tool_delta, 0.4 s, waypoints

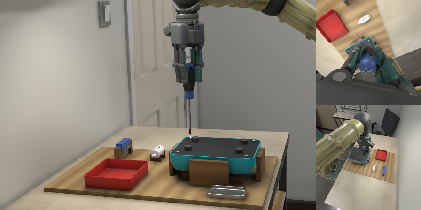R 77 217 1423, 0 100 -1, 88 1 47, 31. Base. Camera 1339, -1 20 98, 100 4 0

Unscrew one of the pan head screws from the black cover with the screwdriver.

R500500498500500601469 B500500500
